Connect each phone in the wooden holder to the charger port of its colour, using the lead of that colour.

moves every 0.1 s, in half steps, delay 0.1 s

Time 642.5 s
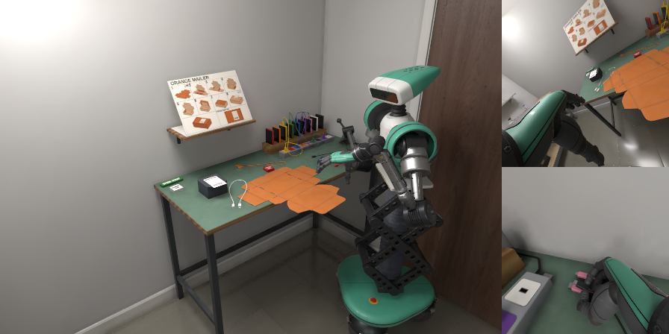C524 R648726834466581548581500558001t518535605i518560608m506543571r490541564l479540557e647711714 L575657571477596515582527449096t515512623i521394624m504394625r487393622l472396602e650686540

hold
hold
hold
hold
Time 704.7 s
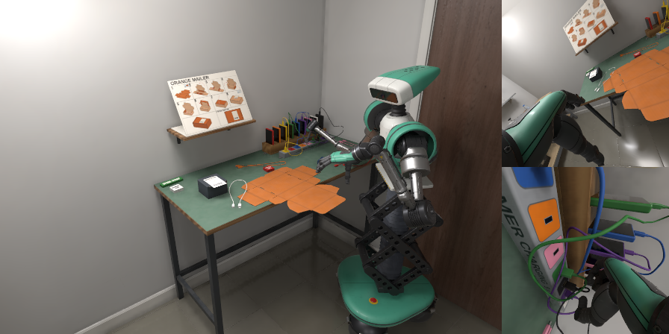C524 R604706829568553551440500580017t517524606i517568607m506544573r490540566l479539559e645706733 L575657571477596515582527449096t515512623i521394624m504394625r487393622l472396602e650686540

R506518512i500501501
R509518512
R510518510
R510518507
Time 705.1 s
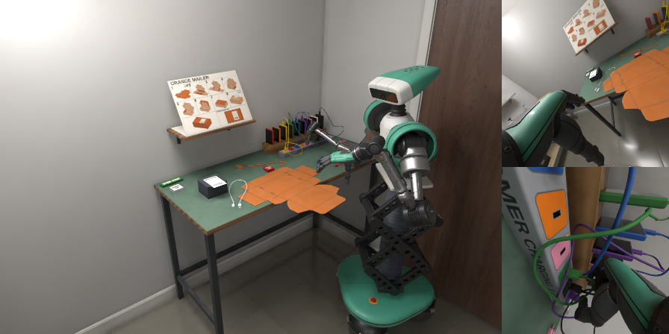C524 R605710831568553551440500580017t517525606i517569608m506544574r490540566l479539559e646706734 L575657571477596515582527449096t515512623i521394624m504394625r487393622l472396602e650686540

R510516507
R508514506
R506510505
R503506502
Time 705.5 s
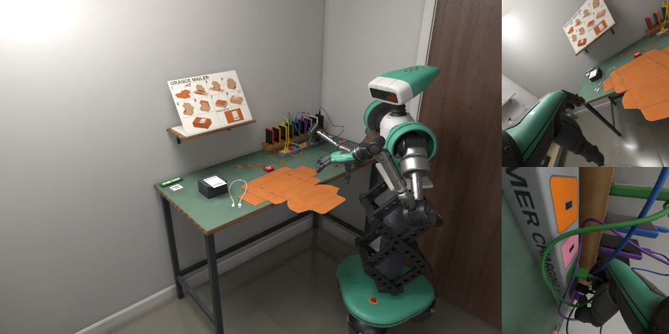C524 R607713833568553551440500580016t517525606i517569608m506544574r490540566l479539559e648707734 L575657571477596515582527449096t515512623i521394624m504394625r487393622l472396602e650686540

R502502501
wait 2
R502500501t501505500i501495500
R503500500
R503500500i501495500
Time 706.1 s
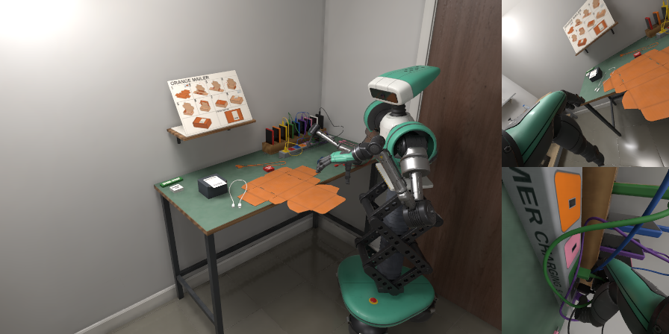C524 R607714833568553551440500580013t517527606i518567608m506544574r490540566l479539559e648707734 L575657571477596515582527449096t515512623i521394624m504394625r487393622l472396602e650686540

R503500500i500495500
Rt500501500i500495500
Rt500501500i500495500
R500500500t500503500i501495500
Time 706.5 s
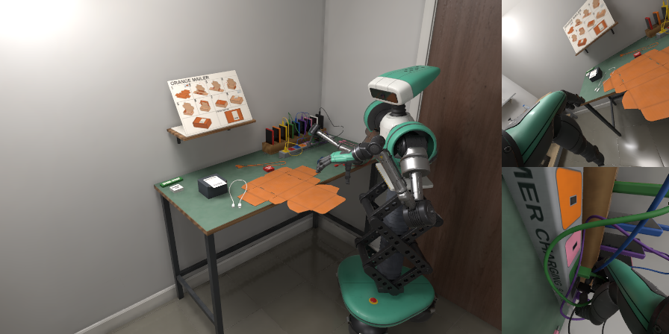C524 R608714833568553551440500580007t518530606i518561608m506544574r490540566l479539559e648707733 L575657571477596515582527449096t515512623i521394624m504394625r487393622l472396602e650686540

Rt500504500i500499500
Rt500502499i500497499
Rt501509496i502490495m500500498r500500498l500500499
Rt502516491i504483490m500500497r500500497l500500497
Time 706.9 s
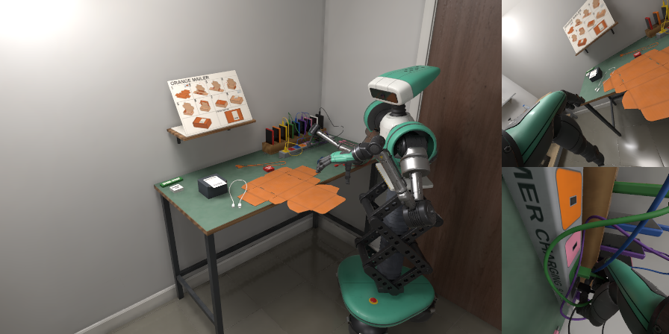C524 R607714833568553551440500580005t517532606i518560608m506544574r490540566l479539559e648707733 L575657571477596515582527449096t515512623i521394624m504394625r487393622l472396602e650686540

R501504498t503521488i505479486m500500497l501500497
R501506498m500500497r500500497
R501510498t503521488m500500497r500500497l501501498
R501514498m500500497l500500498
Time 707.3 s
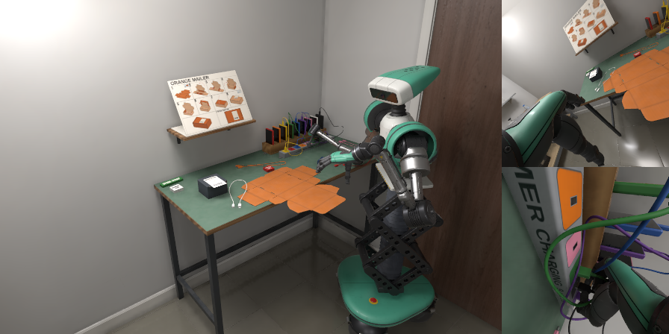C524 R608714833568553551440500580003t517533606i518559608m506544570r490540562l479539556e649707733 L575657571477596515582527449096t515512623i521394624m504394625r487393622l472396602e650686540

R500516500m500500497r500500497l500500498
R500520500i505478485m500500497l500500498
R501518498498500499500m500500497r500501497l500501498
hold
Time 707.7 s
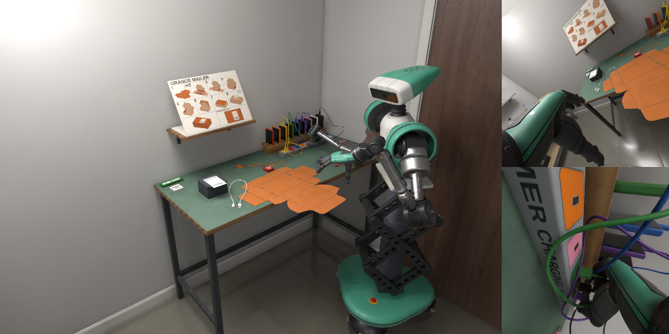C524 R608715833568553551440499580002t515534605i518560609m506544566r490540559l479540554e649707733 L575657571477596515582527449096t515512623i521394624m504394625r487393622l472396602e650686540

Rm500500497l500501498
Rm500501498r499501498
R501514498t505523486i506475482m500501498l500501499
R501516498498498499500t505525484i506473480r499501499l500501499
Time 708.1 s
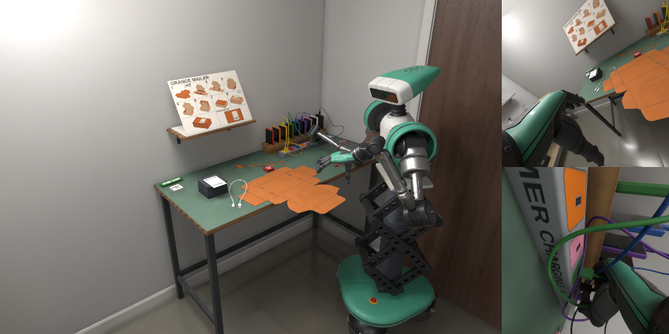C524 R607715833568553551440499580002t515535605i518560609m506544563r490542557l478541552e649707733 L575657571477596515582527449096t515512623i521394624m504394625r487393622l472396602e650686540

R502520497498496499500i507473479r500502499
R502522497498500499500
R501526498497506498500
R501528498496504499500
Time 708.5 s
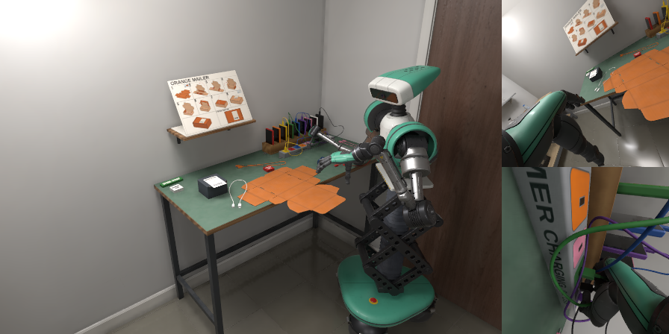C524 R607716833568552552440498580002t514535605i518560609m506545563r490543556l478542551e648707733 L575657571477596515582528449096t515512623i521394624m504394625r487393622l472396602e650686540

R501530498496498499500
hold
hold
R500524500497498498500
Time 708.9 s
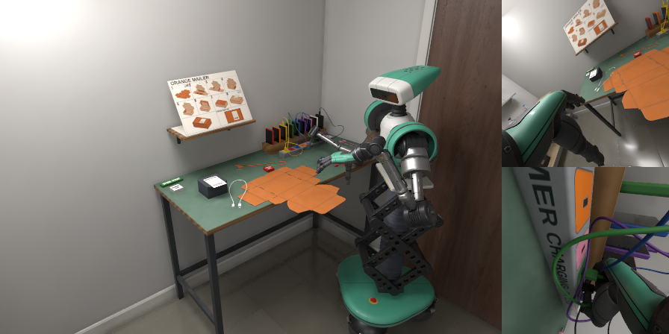C524 R608717833568553551441498580001t512536605i518560609m506545563r490543556l478542551e649707733 L575657571477596515582528449096t515512623i521394624m504394625r487393622l472396602e650686540

Rt508523486i506473481
R501522498498498499500t507519489i505477484
R501518498500498500500t507516491i505479487
R500514500t507514493i504481489
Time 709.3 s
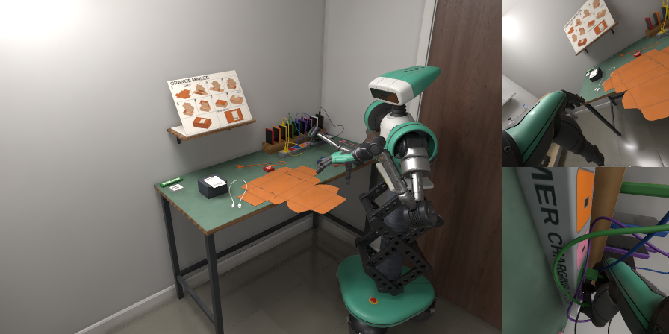C524 R608717833567552552440497580002t513536605i518560609m506545563r490543556l478542551e649707733 L575657571477596515582528449096t515512623i521394624m504394625r487393622l472396602e650686540

R500510500t506513494i503482490
R500508500497500498500t506512495i504483491
R500506500495500496500t505511495i503484491
hold
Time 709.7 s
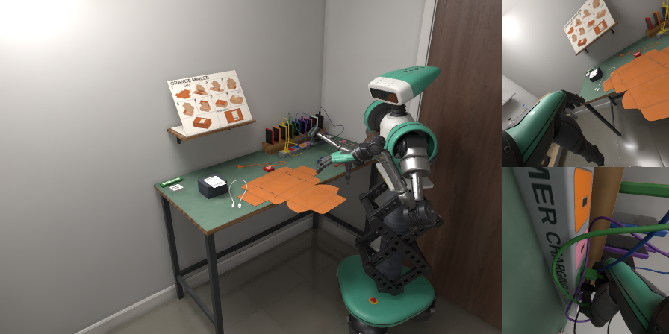C524 R607716833568552551440499580002t514534605i518559609m506545563r490543556l478542551e649707733 L575657571477596515582527449096t515512623i521394624m504394625r487393622l472396602e650686540

Rt504511495i503485492
Ri503486492
hold
hold
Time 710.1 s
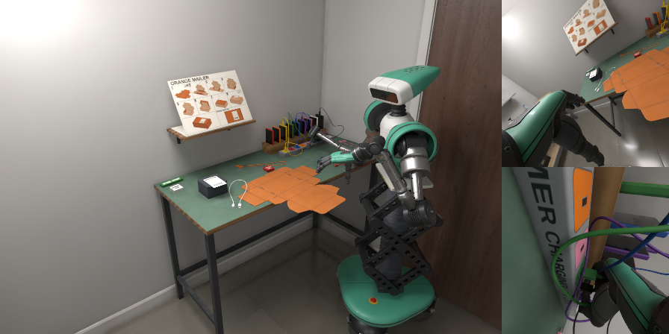C524 R608716833568552551440499580003t515534605i520559609m506545563r490543556l478542551e649707733 L575657571477596515582527449096t515512623i521394624m504394625r487393622l472396602e650686539

R500504500t503510495
R500502500t503505498i501491494m500500502r500499502l500499501
R500500500t502497501i499502497m500498507r500498506l501499503
Rt501491500i498510498m500499507r500499506l501498507
R500498500t500489501i497512499m500500506r500498508l500498505
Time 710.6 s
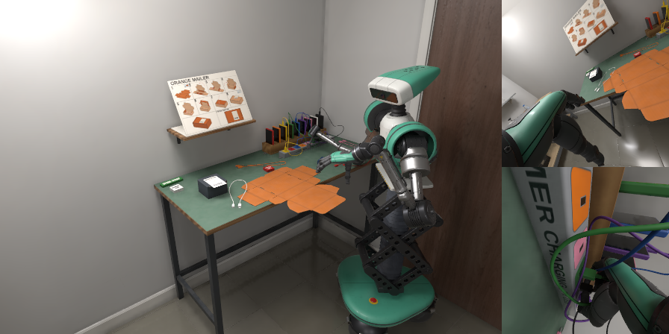C524 R608716833568553551440500580006t517531606i519562607m506543568r490542560l479541554e649707733 L575657571477596515582527449096t515512623i521394624m504394625r487393622l472396602e650686540

R498494499t500491501m500500506l500499502
R492484494t500496501i499504501r500498504l500500502
R487470488t500497500i500502500m500500503r500500503
R482446474t498493500i499507500r500500501
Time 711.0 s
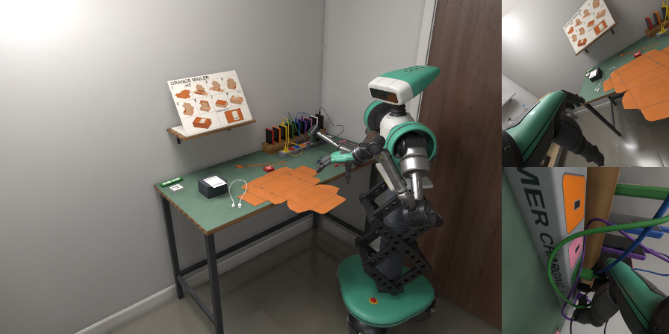C524 R606713832568552551440500580020t517522607i517572608m506543574r490540566l478540558e648707733 L575657571477596515582527449096t515512623i521394624m504394625r487393622l472396602e650686539

R481426458501500498500t497488507i498512507l500500502
R491420436504500491500t498486514i498516516
R504424415509500484500t501489515i499511515
R511436398509500484500t501494509
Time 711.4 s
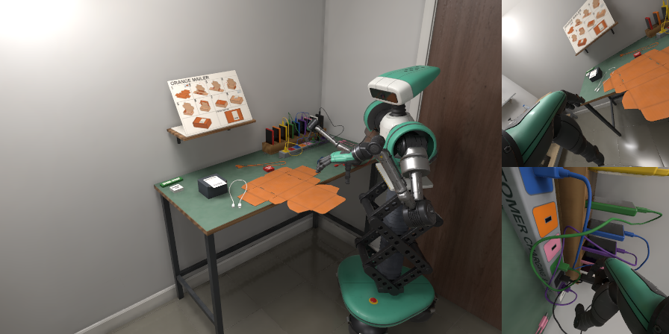C524 R604697819570547553439500580043t515508619i514589622m506544574r490540567l478540560e646707730 L575657571477596515582527449096t515512623i521394624m504394625r487393622l472396602e650686539

R511450393e522514477
R499464402492500507500t499499501e510506490
R485476416479498522500t499498501e482500484
R473488430466496532500e453494470
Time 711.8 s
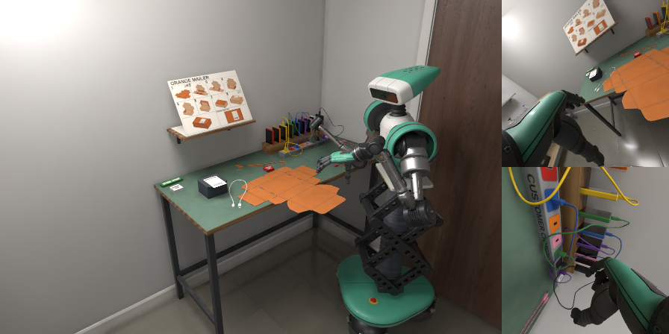C524 R604689799567552552438501578046t515505623i515589624m506544574r490540566l478540560e647709725 L575657571477596515582527449096t515512623i521394624m504394625r487393622l472396602e650686539

R466492439460496540500t500499500e440490463
R462494444458496543500
R464496445459494544500
R462496447459494544500
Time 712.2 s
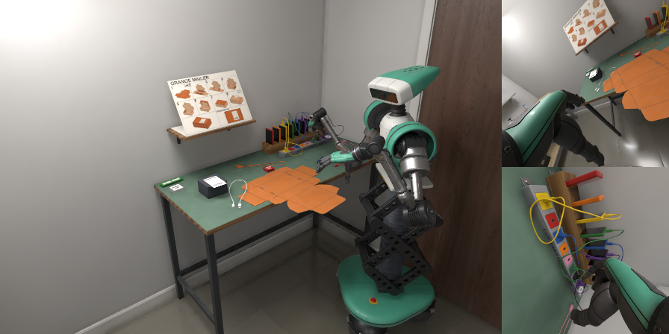C524 R595689785545582535434505575047t515504623i515589624m506544574r490540566l478540560e635707717 L575657571477596515582527449096t515512623i521394624m504394625r487393622l472396602e650686539

R461498448459494544500
R456500449459494544500e470484480
R452502451458494543500e490494503
R449504454458494543500e503500510
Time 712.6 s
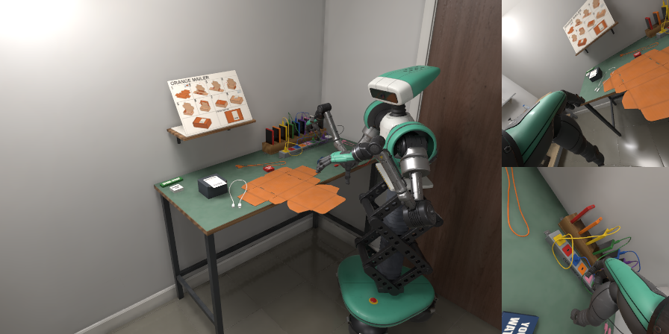C524 R585689773514599508429504570047t515504623i515589624m506544574r490540566l478540560e629704712 L575657571477596515582527449096t515512623i521394624m504394625r487393622l472396602e650686540

R450506457459494544500e509506504
R448508456459494544500e517510498
R450508457460494543500e522512491
R461506466469496534500e523512492
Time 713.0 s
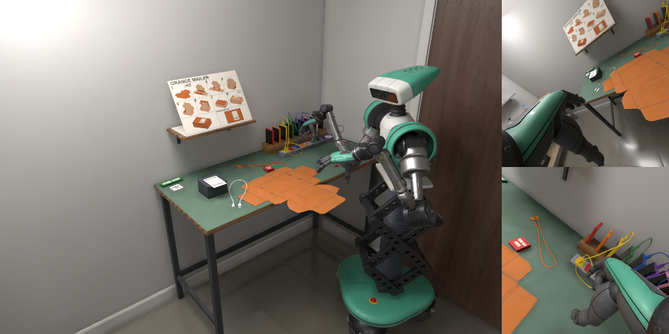C524 R573691763484596479425502566047t515504623i515589624m506544574r490540566l478540560e631705712 L575657571477596515582527449096t515512623i521394624m504394625r487393622l472396602e650686540

R472506477476498525500e521512496
R486504489488498513500
R495502496
hold
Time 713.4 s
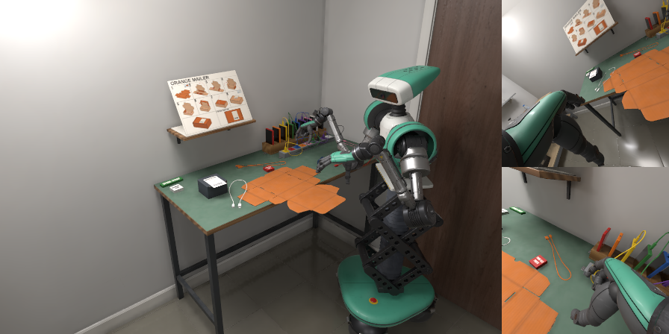C524 R569691759473591469424500565047t515504623i515589624m506544574r490540566l478540560e634707711 L575657571477596515582527449096t515512623i521394624m504394625r487393622l472396602e650686539

hold
hold
B500500506
B500500518
B500500531
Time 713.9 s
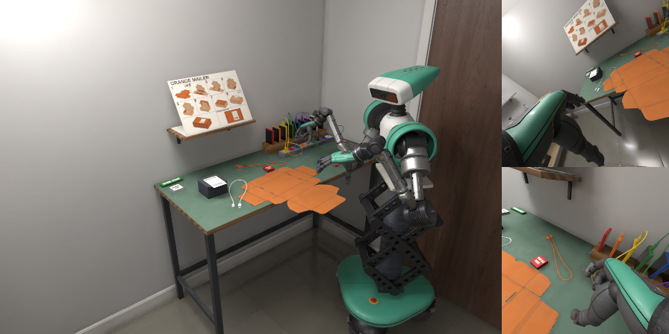C524 R566691757474591468422500563047t515504623i515589624m506544574r490540566l478540560e633707710 L577657569477596514583527451096t515512623i521394624m504394625r487393622l472396602e652686539

B501500543
B501500553
B501500562
B500500570
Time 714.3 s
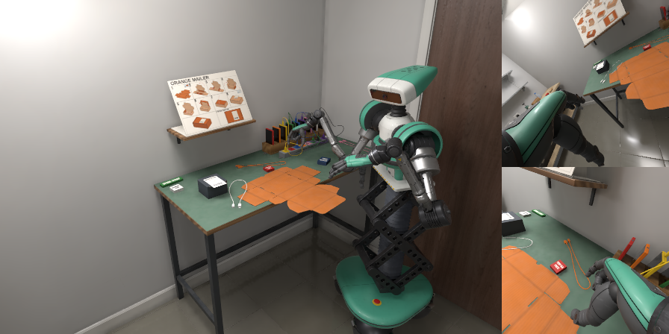C524 R551691740479591465414500551047t515504623i515589624m506544574r490540566l478540560e624707704 L589657556475596511589527464096t515512623i521394624m504394625r487393622l472396602e669686537

B501500575
B501501578
B501501579
B500500578
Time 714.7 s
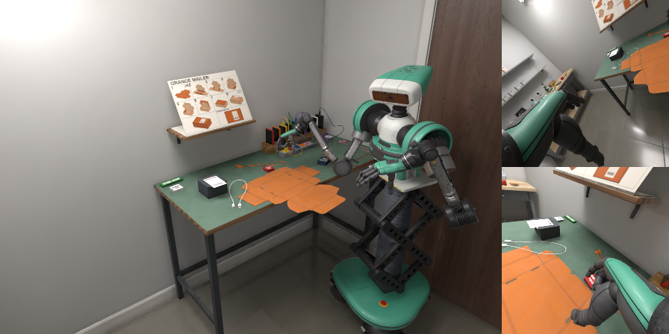C524 R534691710488591461405500530047t515504623i515589624m506544574r490540566l478540560e613707691 L613657540473596505595527485096t515512623i521394624m504394625r487393622l472396602e694686539

B501500574
B501500569
B501500561
B500500551
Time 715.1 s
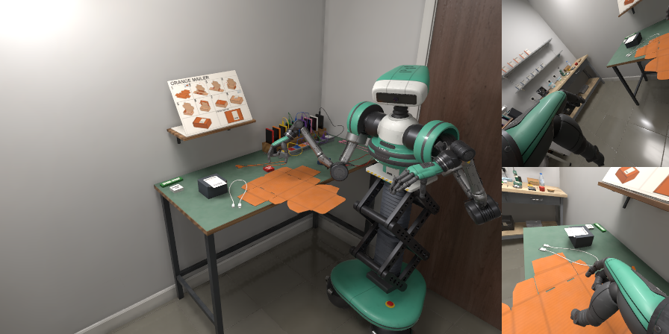C524 R525691681496591459400500510047t515504623i515589624m506544574r490540566l478540560e606707678 L636657530473596499596528504096t515512623i521394624m504394625r487393622l472396602e716686546

B500500540
B500500528
B500500516
hold
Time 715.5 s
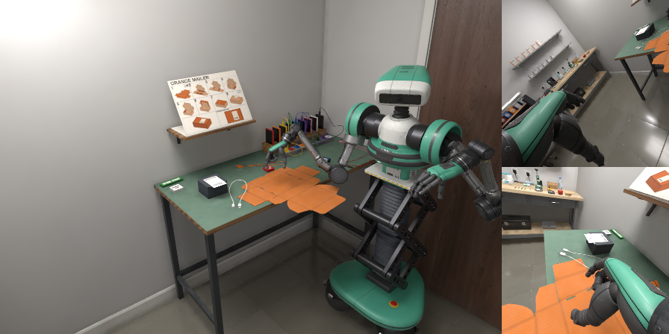C524 R523691668499591459400500501047t515504623i515589624m506544574r490540566l478540560e604707672 L648657527473596497595528513096t515512623i521394624m504394625r487393622l472396602e726686551

hold
hold
hold
R476498482499496502500e488500519
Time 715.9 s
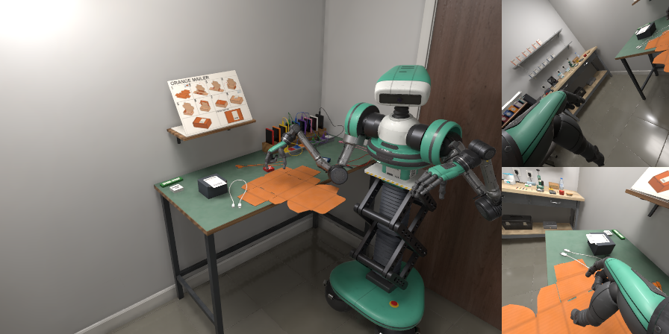C524 R523691668500591459400500501047t515504623i515589624m506544574r490540566l478540560e604707672 L647657527473596497595527513096t515512623i521394624m504394625r487393622l472396602e726686551

R450498460499494504500e474498541
R428498443498492506500e460492553
R414500435496492505500e448482556
R405502431496494505500e441470536
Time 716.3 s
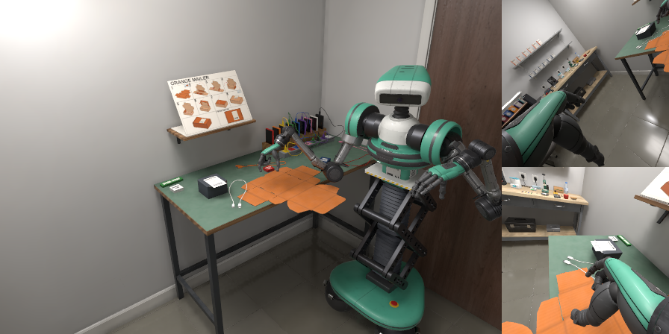C524 R509691657499591458400497495047t515504623i515589624m506544574r490540566l478540560e596705682 L647657527473596497595527513096t515512623i521394624m504394625r487393622l472396602e726686551

R402508431e440462503
R401514435500504500500e442458477
R402522447502508497500
R412536464502512497500
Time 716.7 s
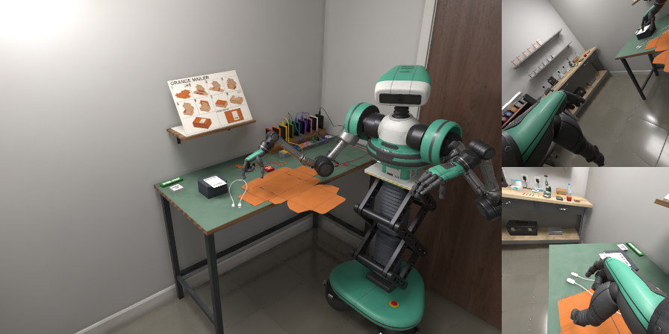C524 R489694644500591459400499496047t515504623i515589624m506544574r490540566l478540560e583696680 L648657527473596497595527513096t515512623i521394624m504394625r487393622l472396602e726686551

R428548479501512498500
R452564494500508500500
R472572507500504500500
R485576514
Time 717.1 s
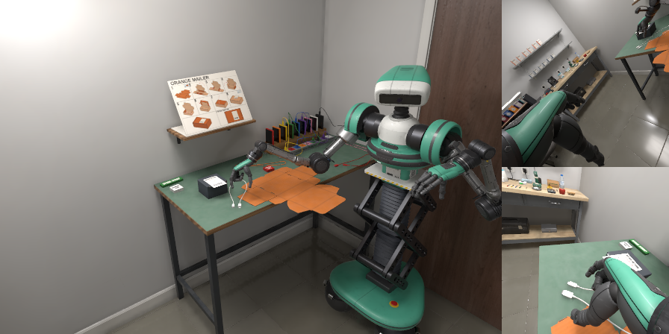C524 R478707642500591459400501502047t515504623i515589624m506544574r490540566l478540560e580692679 L647657527473596497595527513096t515512623i521394624m504394625r487393622l472396602e726686551

R490570513
R493554510
R495536506
R498516503
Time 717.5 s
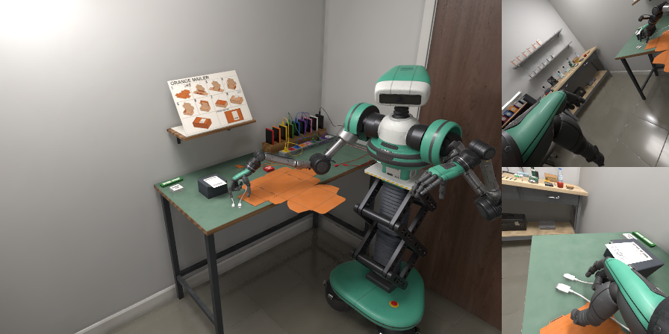C524 R476719644500591459400500502047t515504623i515589624m506544574r490540566l478540560e581694680 L647657527473596497595527513096t515512623i521394624m504394625r487393622l472396602e726686551

hold
hold
R513494480502500491500
R526492459500498483500
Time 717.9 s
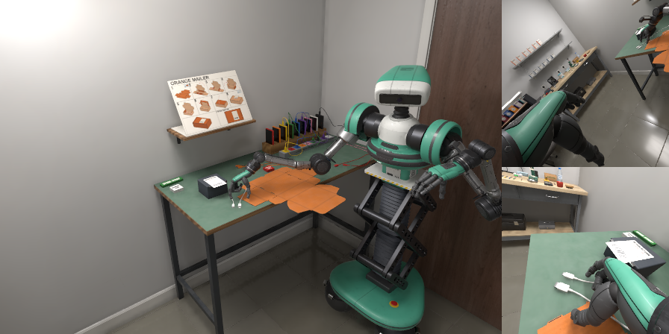C524 R477719643502591459400503502047t515504623i515589624m506544574r490540566l478540560e581694679 L647657527473596497595527513096t515512623i521394624m504394625r487393622l472396602e726686551

R529496452500498480500
R526504459500498483500
R514510478500498490500
R502516494
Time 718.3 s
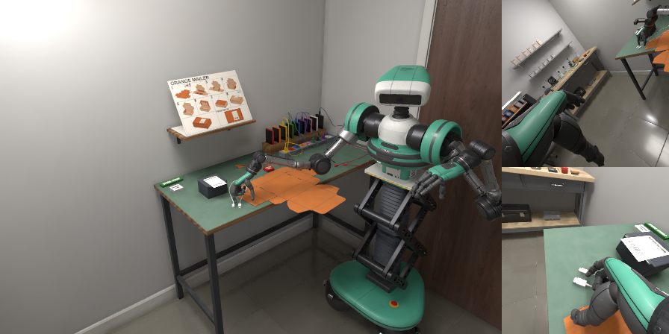C524 R482720635513591460401514501047t515504623i515589624m506544574r490540566l478540560e580692675 L648657527473596497595527513096t515512623i521394624m504394625r487393622l472396602e726686551

R488512499
R477504500
R472500501i500501500
R474500501
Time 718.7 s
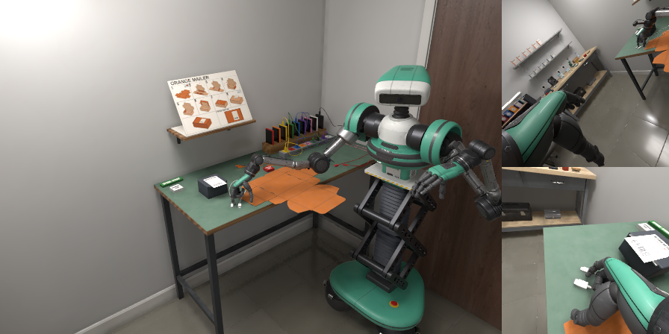C524 R478722635513591459401514500046t515504623i515588624m506544574r490540566l478540560e577689675 L648657527473596497595527513096t515512623i521394624m504394625r487393622l472396602e726686551

R483500500
Rt500501498i500498495
R500502500500500503500t500505493i500492487
R503504500501500506500t501512484i501489484
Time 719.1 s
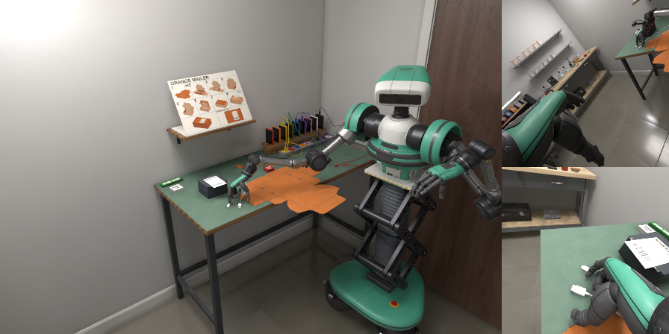C524 R476722635512591460401514500043t515506621i515585619m506544574r490540566l478540560e576687675 L647657527473596497595527513096t515512623i521394624m504394625r487393622l472396602e726686551

R504508498500500507500t501512485i501490488
R502510497500500507500t501511490i501490495
R501512498500500507500t501509496i501491499
R501512498500500507500t501505499i501495500
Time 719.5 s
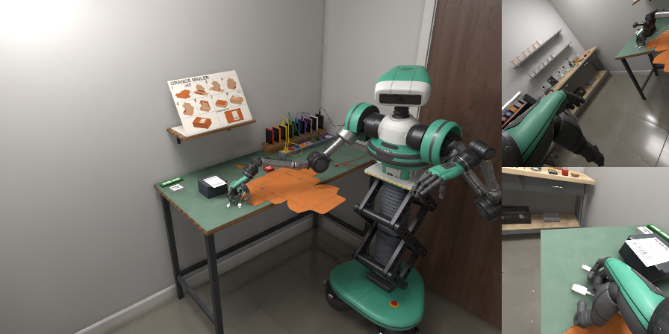C524 R476724634508591460400509500022t516520607i517571608m506544574r490540566l478540560e578690675 L647657527473596497595527513096t515512623i521394624m504394625r487393622l472396602e726686551

R501512498500500507500i500497500
R501512498501500506500i500499500
R501508498501502506500
R500504500500502507500t499499500i500499500
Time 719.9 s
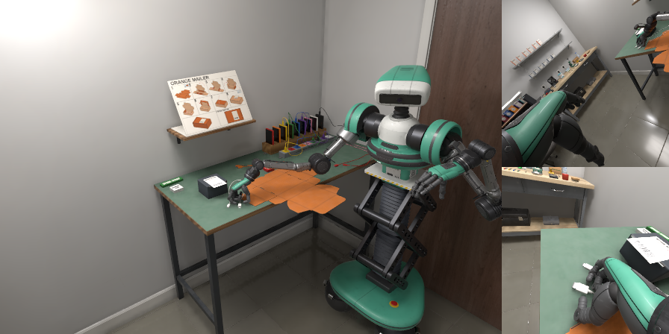C524 R476726634503591460400504501018t517523606i517569608m506544574r490540566l478540560e580692675 L647657527473596497595527513096t515512623i521394624m504394625r487393622l472396602e726686551

R500502500500500507500t500502500i501496499m500500499r500500499l501500499
R500500500500500507500t500502500i500500499m499500500l501500500
R498500499t500503499i500498499
Rt500501500i499502501
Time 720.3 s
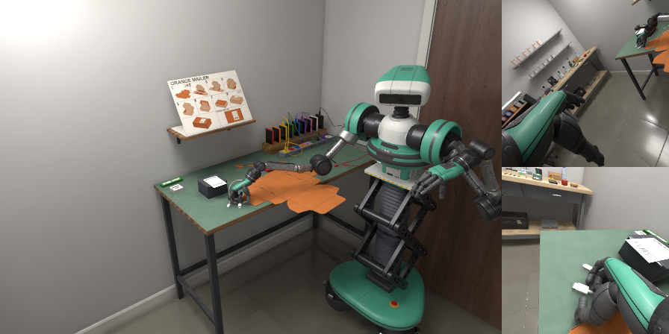C524 R476727634499591460400499501015t517525606i517567607m506543574r490540566l479540559e582694676 L647657527473596497595527513096t515512623i521394624m504394625r487393622l472396602e726686551

R500504500
R502508501m501500500
hold
hold
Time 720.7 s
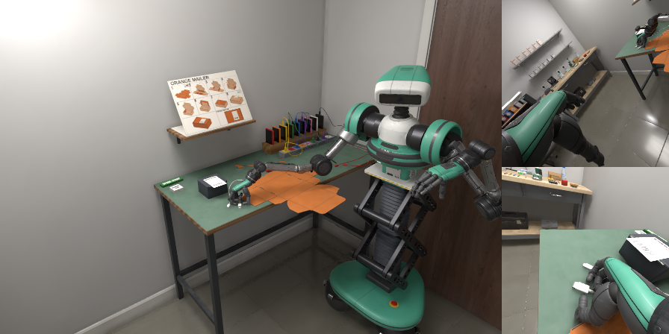C524 R476728634499591460400499501015t517525606i517568608m506543574r490540566l479540559e582694676 L647657527473596497595527513096t515512623i521394624m504394625r487393622l472396602e726686551

hold
R501502498
R501504498
R500506500
R500506500
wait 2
Rt500501500i500499499
R500508500t501503500i501496499m500500499r500500499l500500499
Rt501506499i501494498m500500497r500500497l500500497
